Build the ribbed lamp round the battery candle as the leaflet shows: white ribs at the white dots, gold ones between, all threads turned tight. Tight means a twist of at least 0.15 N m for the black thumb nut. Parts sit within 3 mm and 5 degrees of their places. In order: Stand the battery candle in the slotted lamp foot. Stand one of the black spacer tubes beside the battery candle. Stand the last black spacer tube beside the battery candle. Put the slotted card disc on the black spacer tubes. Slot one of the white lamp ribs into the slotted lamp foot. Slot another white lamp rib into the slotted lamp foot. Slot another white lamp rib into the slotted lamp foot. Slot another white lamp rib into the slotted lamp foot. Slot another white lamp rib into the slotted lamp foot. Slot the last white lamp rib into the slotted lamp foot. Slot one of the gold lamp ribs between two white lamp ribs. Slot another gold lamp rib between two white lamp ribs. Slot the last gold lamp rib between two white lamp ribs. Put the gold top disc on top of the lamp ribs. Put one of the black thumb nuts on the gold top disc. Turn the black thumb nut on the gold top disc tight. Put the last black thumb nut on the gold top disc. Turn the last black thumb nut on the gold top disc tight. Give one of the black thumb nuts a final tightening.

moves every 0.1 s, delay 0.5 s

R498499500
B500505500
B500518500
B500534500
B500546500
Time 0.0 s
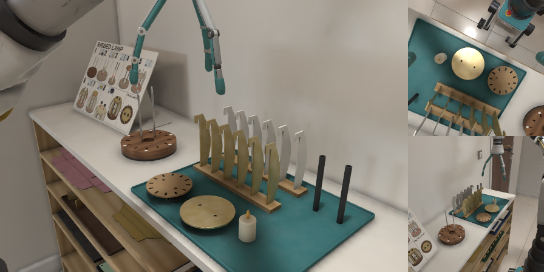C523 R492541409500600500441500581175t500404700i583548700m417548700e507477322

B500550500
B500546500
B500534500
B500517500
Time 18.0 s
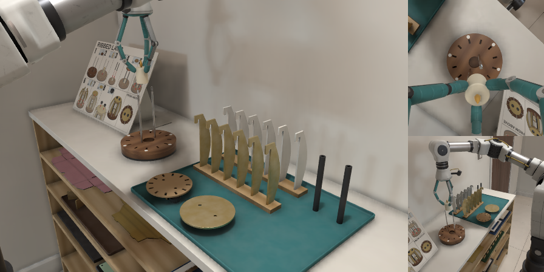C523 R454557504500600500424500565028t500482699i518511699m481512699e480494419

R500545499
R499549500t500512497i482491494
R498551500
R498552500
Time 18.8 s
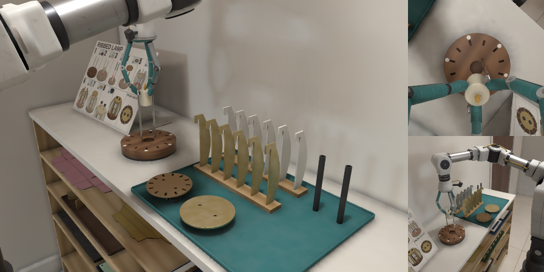C523 R456578503500600500426500567028t500482699i518511699m481511699e484504419

R498519500
hold
R498502500
hold
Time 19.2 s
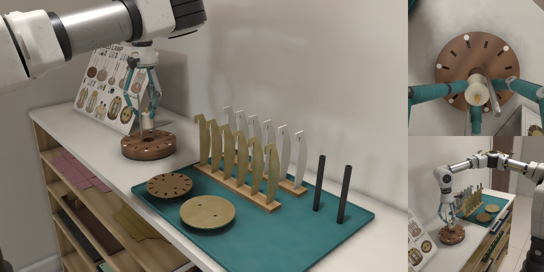C523 R456595503500600500426500567028t500482699i518511699m481511699e486513420

hold
hold
hold
R498499500
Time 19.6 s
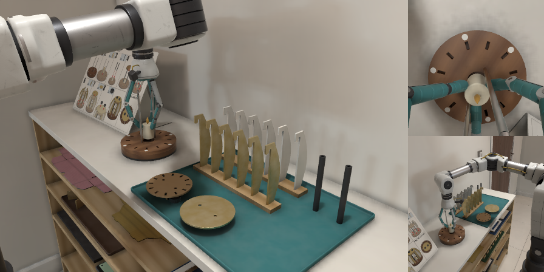C523 R456600503500600500426500567028t500482699i518511699m481511699e486515420

R498501500
R498503500
R498505500
R498506500
R499506500
R499506500
R499506501
R499505501
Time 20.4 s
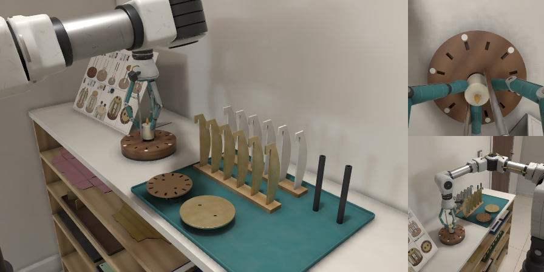C523 R456601503500600500426500567028t500482699i518511699m481511699e486516420

hold
R499501500
hold
hold
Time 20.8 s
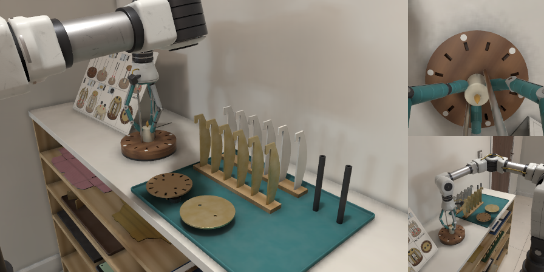C523 R456604503500600500426500567028t500482699i518511699m481511699e486517420

hold
hold
hold
hold
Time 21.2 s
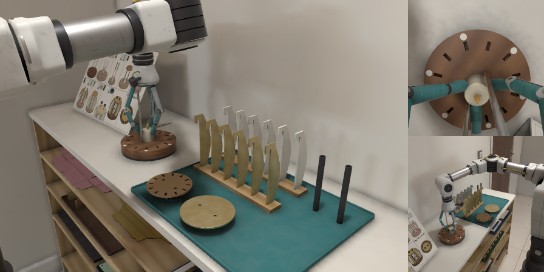C523 R456605503500600500426500567028t500482699i518511699m481511699e486517420

hold
Rt500506498i491495497m509495497
Rt500499500i500500501m500500501
Ri501500500m499500500
Rt500499500i501501500m499501500
Rt500498500i501501499m499501499
Rt500497500i502501500m498501500
Rt500493500i505502500m496502500
Ri504501500
Rm499500500
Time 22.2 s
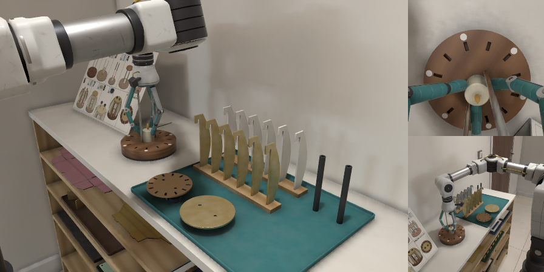C523 R456605503500600500426500567032t500480699i519512700m479512700e486518420

hold
R499493500
R499481500
R499466500
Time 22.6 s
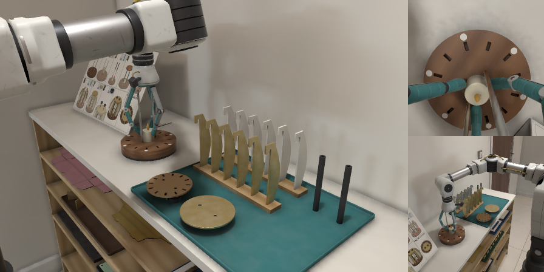C523 R456605503500600500426500567040t500474699i523514699m476514699e486518420

R498454499
R498446500
R498443500
R498443500
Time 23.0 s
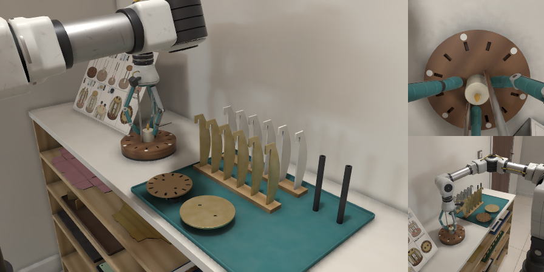C523 R456603503500600500426500567042t500472699i524514699m476514699e486516420

R498446500
R500454499
R503466496499498499500
R511478490499496500500
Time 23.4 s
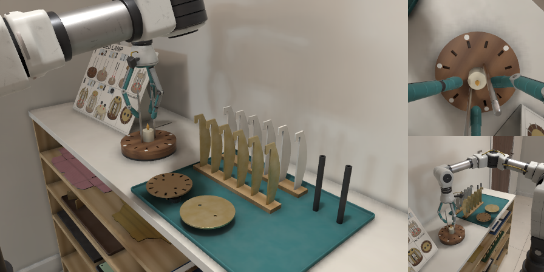C523 R456586503500600500426500567042t500472699i524514699m476514699e485508419

R523487481500494500500
R536494470500491500500
R547497461500487500500
R554499455500484500500
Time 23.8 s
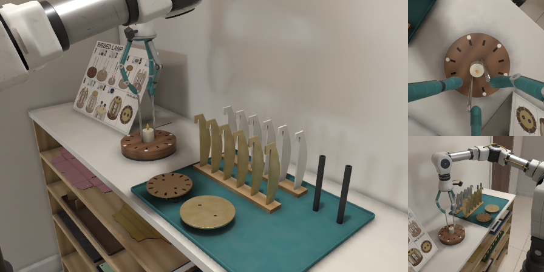C523 R456570503500600500425500567042t500472699i524514699m476514699e484500418

R557500453499482500500
R558501452499480499500
R558501452499479499500
R558501452499479499500e517507448
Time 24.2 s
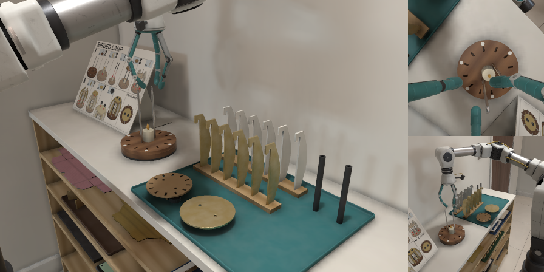C523 R467567494500600500419500559042t500472699i524514699m476514699e490499407

R558500452499479500500e513505450
R558501452499478500500e511508452
R558501452499478499500e509510455
R559500452500478499500e507510457
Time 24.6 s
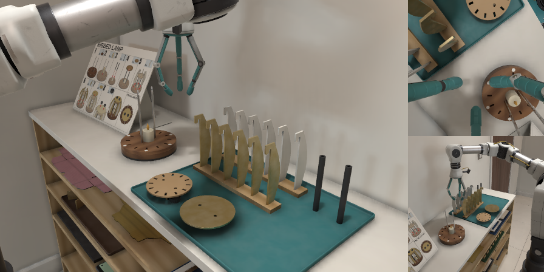C523 R488568478500600500408500539042t500472699i524514699m476514699e499502389

R558500451500478499500e505509461
R559501451499478499500e503508464
R558501452499478499500e501506467
R558501452499478499500
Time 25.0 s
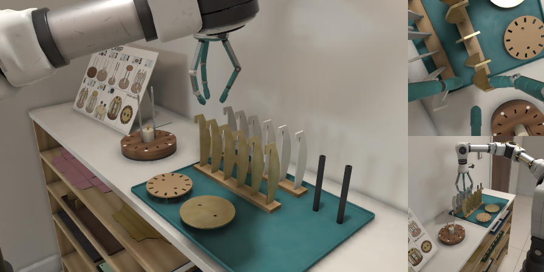C523 R508568461500600500401500514042t500472699i524514699m476514699e503504373

R558500452500479500500
R558502452500481500500
R556505453500482499500
R550510458499484499500
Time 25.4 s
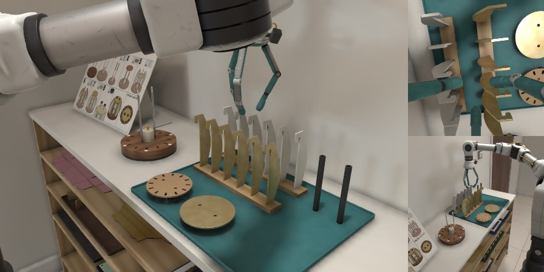C523 R529569445500600500401500488042t500472699i524514699m476514699e505507359

R539516467499487499500
R526521478499491499500
R514523488500494499500
R505518495
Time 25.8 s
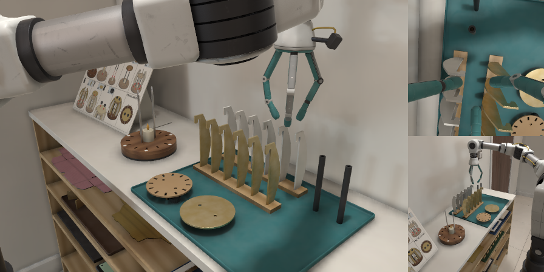C523 R550570428499600500406499466042t500472699i524514699m476514699e505509352

R500510499
hold
hold
hold
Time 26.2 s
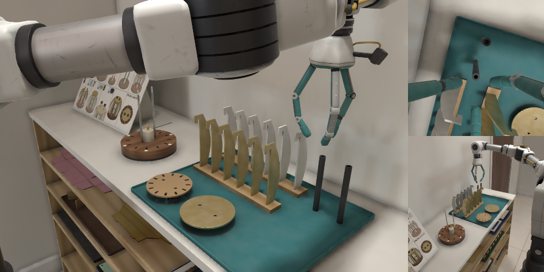C523 R561577419499600500411499454042t500472699i524514699m476514699e505513350

hold
hold
hold
hold
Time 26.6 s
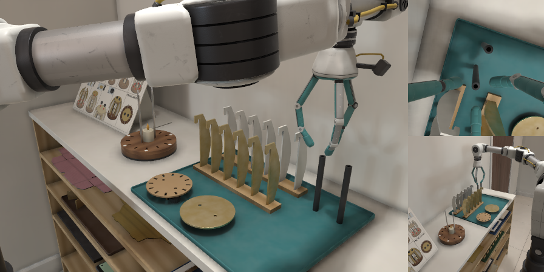C523 R562580419500600500412500453042t500472699i524514699m476514699e505514349

R498508500t500505500i496498500m504498500
R498519500
R498531500t500505500m504498500
R498538500t500500501i500500501m501500500
R498542500t500508498i490494497m510494497
R498542500t500502500i498499500m502499500
R499538500t500506498i494496498m506496498
R499533500t500497501i503502502m496502502
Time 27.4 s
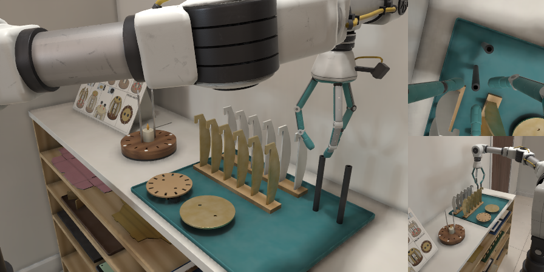C523 R561584419500600500412500453034t500477699i521512699m480512699e505516349

R498526500
R498519500
R498510500
hold
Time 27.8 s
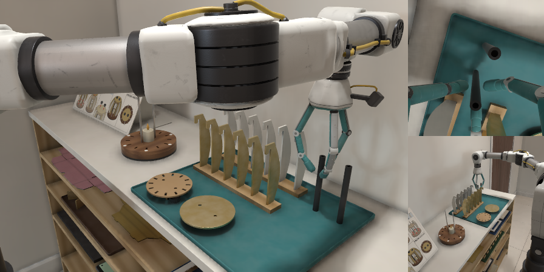C523 R561598419500600500412500453023t500482699i516509698m485509698e506523349

R498500500
hold
hold
Rt500505500i495497500m505497500
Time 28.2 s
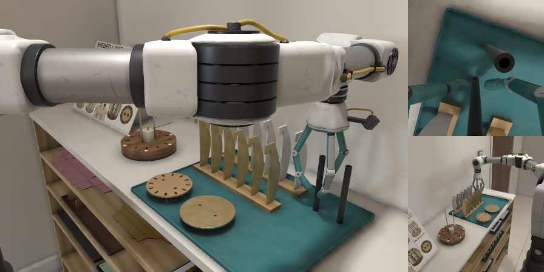C523 R561607419500600500412500453028t500480699i517510700m482510700e506526349

hold
Rt500505500i495497500m505497500
Rt500505500i495497500m505497500
Rt500505500i495497500m505497500
Rt500505500i495497500m505497500
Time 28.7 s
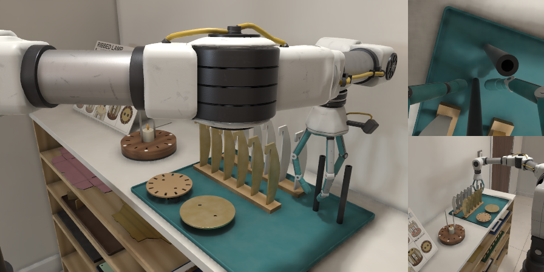C523 R561608419500600500412500453028t500480699i517510700m482510700e506526349

Rt500501500i499499499m502499499
Rt500504498i494496497m507496497
Rt500508497i488493495m512493495
Rm511494496
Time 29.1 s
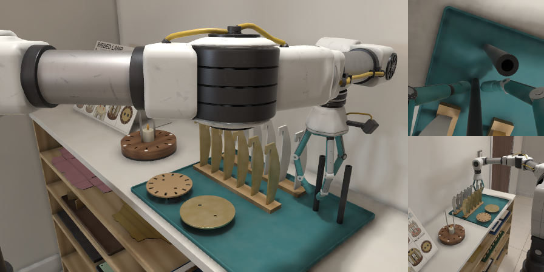C523 R561608419500600500412500453012t500487699i511506700m489506700e506526349

R499493500t500508497i489495496
R498485500i490495496m510494496
R498476501e500490501
R498471501e500486502
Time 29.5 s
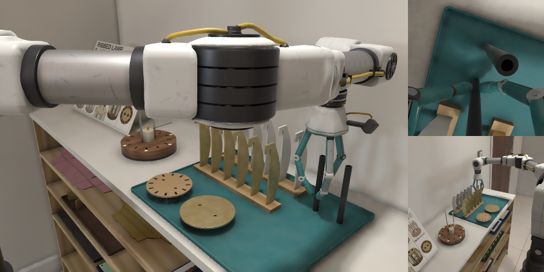C523 R561608419500600500412500453009t500488699i509505699m491505700e506526349

R498465501
R497456502
R492446505
R486436511499499500500
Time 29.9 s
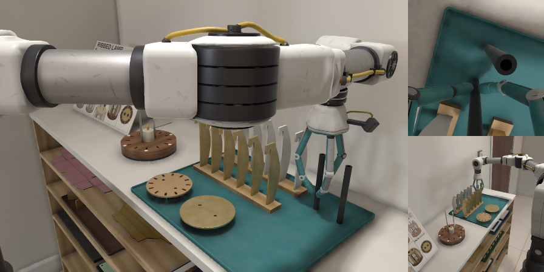C523 R561606419500600500412500453008t500489699i508505699m491505700e506525348

R478433518499498500500
R470435526499497500500
R461443533
R454453540500497500500
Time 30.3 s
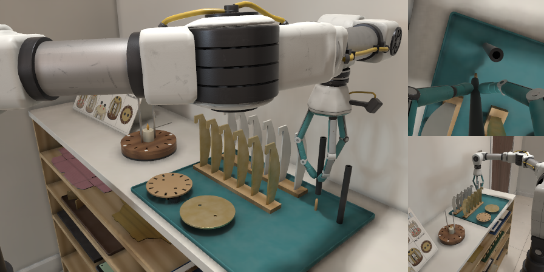C523 R561593419500600500412500453008t500489699i508505699m491505700e505518348

R448464545t500507498m510493495
R444474548500497500500
R442482550e498488530
R441488550500497500500e497489531
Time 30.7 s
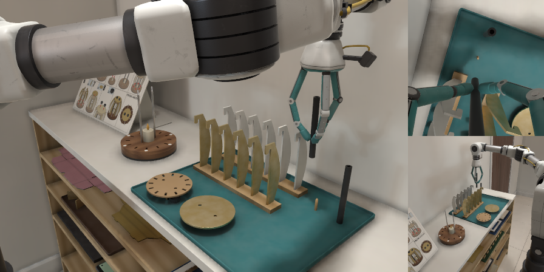C523 R554572426500600500413500451008t500489699i508505699m491505700e505509352

R441492551500497501500
R441494551500497501500
R441493552500497501500
R440493551500497500500
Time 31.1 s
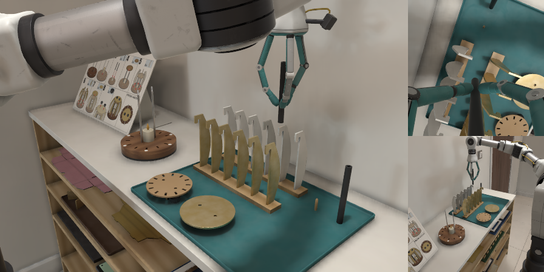C523 R537560441501600500414501448008t500489699i508505699m491505699e504504361

R439493551500497500500
R440493551501497500500
R441494551501497500500
R441494551
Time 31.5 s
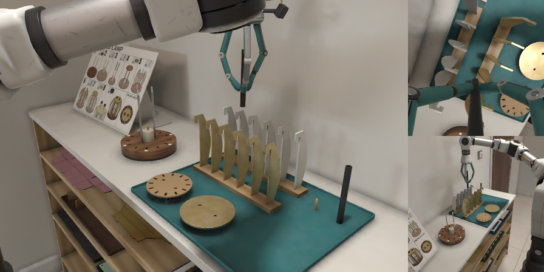C523 R517558458500600499416500446008t500489699i508505699m491505699e502501374

R440494551500498500500
R440494552500498500500
R441495551500497500500
R444496548
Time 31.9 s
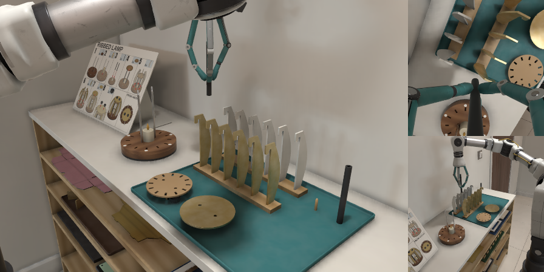C523 R497555476501600499418500443008t500489699i508505699m491505699e497498391

R451498542501498500500
R461501532
R474506521
R486512511
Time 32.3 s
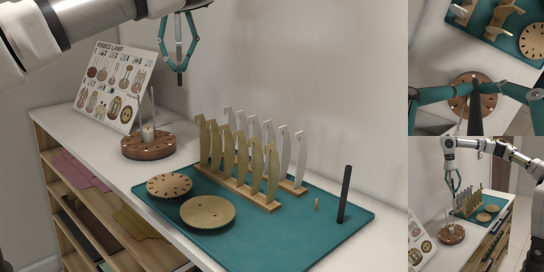C523 R477554493501600499420500440008t500489699i508505699m491505699e488496410

R494513504
R498509500
hold
hold
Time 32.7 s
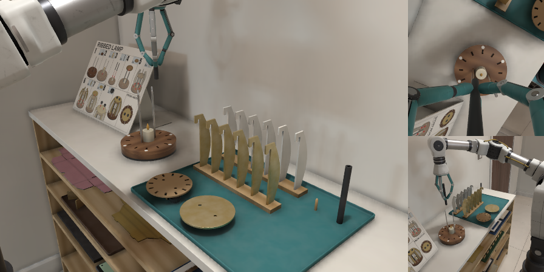C523 R461554507501600499421500439008t500489699i508505699m491505699e478496422

hold
hold
hold
Ri491493496m509493496
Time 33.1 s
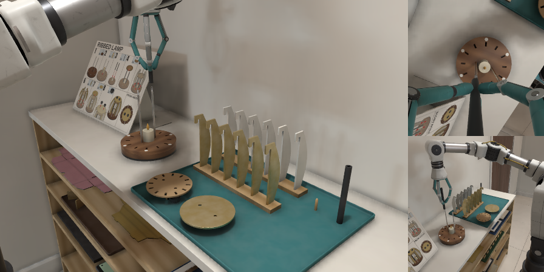C523 R459558509501600499421500439008t500489699i508505699m491505699e479498423

hold
R498500501
hold
Ri490495496
R499499500
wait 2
R499500499
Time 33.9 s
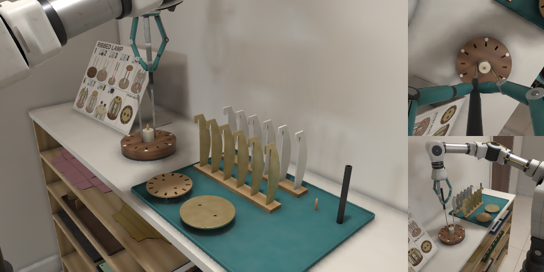C523 R459558509501600500421500439008t500489699i509504699m491505699e479498423

R499501498499500500500
hold
R498502499
R498503500
R498505500
